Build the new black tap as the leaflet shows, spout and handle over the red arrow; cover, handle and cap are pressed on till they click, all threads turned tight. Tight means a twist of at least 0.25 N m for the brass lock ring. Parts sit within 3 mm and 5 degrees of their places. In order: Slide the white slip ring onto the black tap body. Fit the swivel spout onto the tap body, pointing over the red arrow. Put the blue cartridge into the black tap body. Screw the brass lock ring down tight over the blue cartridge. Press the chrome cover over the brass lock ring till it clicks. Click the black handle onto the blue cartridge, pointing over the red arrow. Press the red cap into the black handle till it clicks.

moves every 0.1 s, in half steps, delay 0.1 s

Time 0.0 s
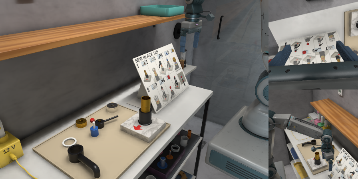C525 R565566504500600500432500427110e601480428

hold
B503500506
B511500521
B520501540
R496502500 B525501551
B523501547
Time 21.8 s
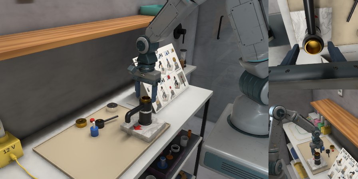C525 R511603452500600500420500560051e565488410

R401486473500480500500
R381512467500472500500
R374530466500470500500
R374540466500472500500
R376548467500482500500
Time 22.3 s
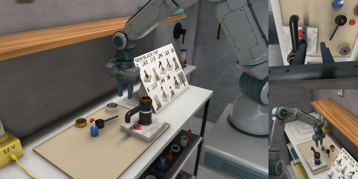C525 R484603445500600500410500544034e547500407

R383554471
R402560475
R424562480499500503500
R455554488
R475542494
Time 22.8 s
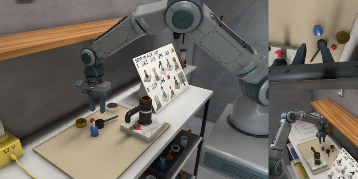C525 R460617438501600500408501539034e531518407

R491522500
R498508501
hold
hold
hold
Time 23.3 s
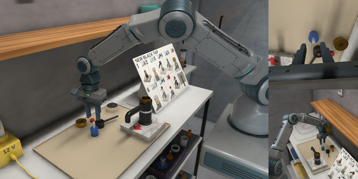C525 R458621437500600500408500539034e529520407

R498530501e489518494
R498558501
R498566501
R499544503
R500522500
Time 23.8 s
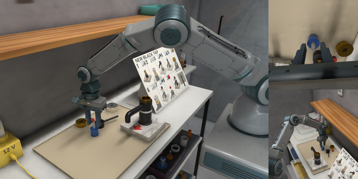C525 R458631438500600500408500539034e526525407

R502512499
hold
hold
hold
R500500500500500500466
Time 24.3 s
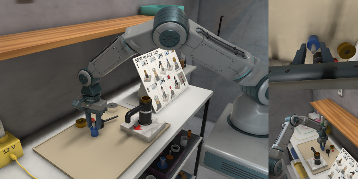C525 R458633438500600500408500539034e525526407

hold
hold
hold
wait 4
R507472501500490500500
R518442505500474500500
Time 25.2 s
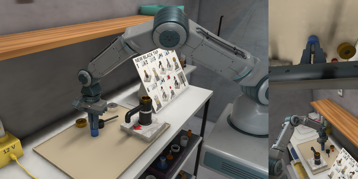C525 R458633438500600500408500539009e526525407

R543410511500444500500
R568398519500418500500
R591396524500408500500
R603400527499416498500
R608406527501446497500
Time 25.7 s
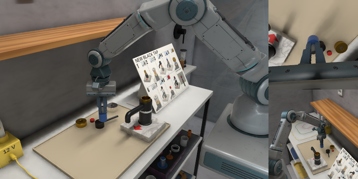C525 R473611441499600500402499482009e544502413

R608410529
R614416531
R615426533499500498500
R607454531
R595484528
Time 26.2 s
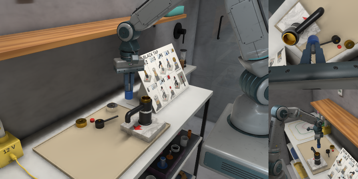C525 R500590449499600500406499466009e571485417

R568512519
R539524513
R516520506
hold
R502500499
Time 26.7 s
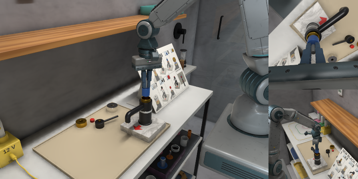C525 R512593453500600500406500467009e575483418

hold
hold
R500506500
R500512500
R500516500
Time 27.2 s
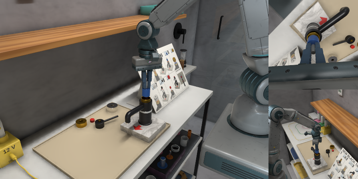C525 R512593452500600500406500467009e575483418

R500512500
R500510500
R500506500
R500504500
hold
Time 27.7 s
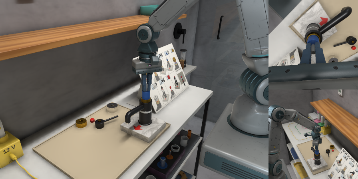C525 R512596453500600500406500467009e573484418

hold
R500512500
R500524500
R500534500
R500536500
R502536499
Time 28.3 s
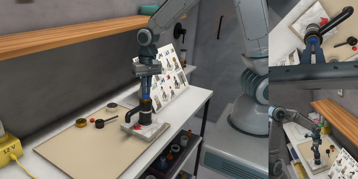C525 R512600453500600500406500467009e571485419

R502534499
R502530499
R500526500
R500524500
hold
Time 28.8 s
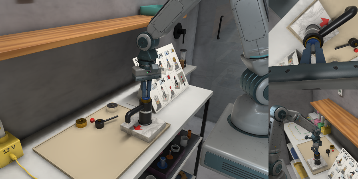C525 R512603452500600500406500467009e568486419

hold
R502512499
R502502499500500500515
R502500499
hold
hold
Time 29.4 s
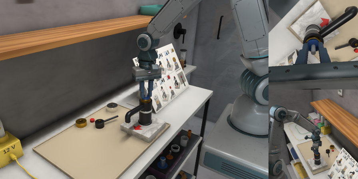C525 R512603452500600500406500467024e569486419

hold
hold
R501476502
R496452502
R484440499500496500500
R464450495500490500540
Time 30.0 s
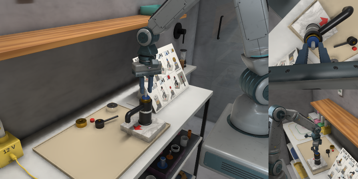C525 R511596452500600500406500466024e573484419

R429478489500478500540e464518488
R401506487500468500538
R386540483500456500500
R383564482500448500500
R388582482500442500500
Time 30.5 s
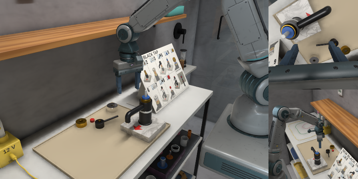C525 R488599449500600500420500440074e556493418

R389590484500440500500
R388590493501440502500
R385586505501442502500
R382574522501448502500
R381566534501458502500
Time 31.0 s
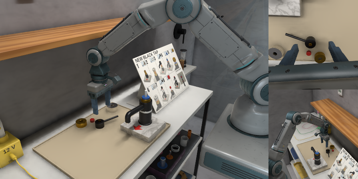C525 R460620448501600500458500409074e532516424

R392554537499474503500
R409548536
R438540527
R462534518
R483518506
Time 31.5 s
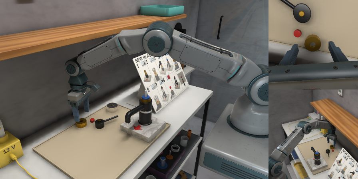C525 R440631455500600499469500405074e519541432

R495506503
hold
hold
R499520503500500500488
R500538504
R500546504
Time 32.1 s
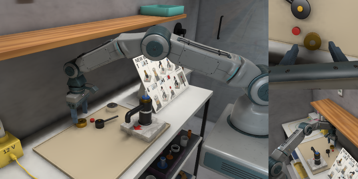C525 R440634456500600500469499405062e518545432

R499534503
R500522500
R500512500
R500506500
R500502500
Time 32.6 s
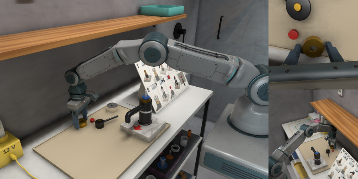C525 R439641456500600500469499405062e517548433

hold
R500500500500500500476
R500500500
hold
hold
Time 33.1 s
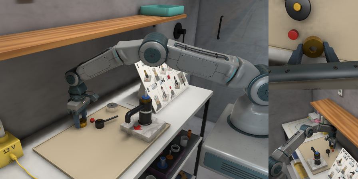C525 R439641456500600500469499405048e517548433

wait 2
R510474498500490500500
R522448494500474500500
R552420484500446500500
R583414479502424499500
R603414474502404499500
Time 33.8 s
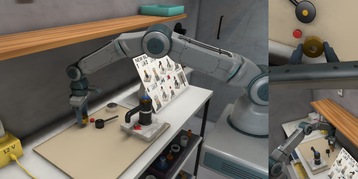C525 R446631454500600500493500400048e524529432

R610420475500394500500e584372500
R607424479499388498500e588388509
R603424485501388497500
R597420490501386497500
R593418496501386497500
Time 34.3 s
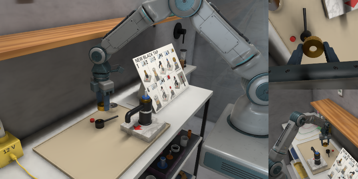C525 R472611449499600500575501434048e547502434

R588412503499388498500
R590410509500390500500
R597416514500392500500
R606430514502398499500
R605462513501414497500
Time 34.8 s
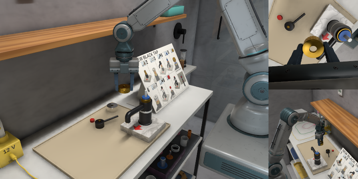C525 R495590451499600500597501523048e573486436

R595494509499432498500
R567520506499454498500
R537528505499472498500
R514520502
R503508501500496500500
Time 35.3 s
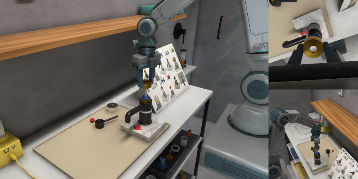C525 R512591452500600500578500563048e582483434

hold
hold
hold
R500514500
R500528500
